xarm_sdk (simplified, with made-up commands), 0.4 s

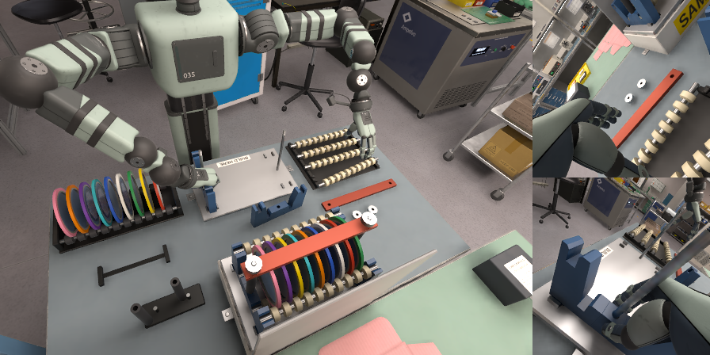R 375 -80 45, -26 1 -96, 2 100 1, 16, tips 13 25 104, 20 53 105, 4 53 105, -8 36 47. L 452 397 122, -1 0 -100, -100 1 0, 81, tips 13 10 103, 18 -89 104, 3 -89 105, -11 -90 102. Base. Camera 900 -179 734, -54 32 -77, 41 91 9
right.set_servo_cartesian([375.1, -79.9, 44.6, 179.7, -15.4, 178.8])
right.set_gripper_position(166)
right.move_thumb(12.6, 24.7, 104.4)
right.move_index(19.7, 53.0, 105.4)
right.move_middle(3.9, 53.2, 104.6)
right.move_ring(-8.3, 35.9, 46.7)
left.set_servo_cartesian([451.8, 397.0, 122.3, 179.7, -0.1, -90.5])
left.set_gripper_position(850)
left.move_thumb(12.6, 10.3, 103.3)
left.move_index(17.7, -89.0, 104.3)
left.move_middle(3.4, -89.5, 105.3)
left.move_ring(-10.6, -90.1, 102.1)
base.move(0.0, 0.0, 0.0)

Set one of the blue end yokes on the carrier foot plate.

right.set_servo_cartesian([374.5, -79.7, 48.5, 179.6, -15.3, 178.8])
right.set_gripper_position(11)
right.move_thumb(17.3, 51.9, 93.3)
right.move_index(17.8, 39.2, 100.2)
right.move_middle(4.1, 40.4, 98.3)
right.move_ring(-8.3, 35.5, 47.1)
left.set_servo_cartesian([450.9, 396.9, 122.9, 179.8, -0.1, -90.5])
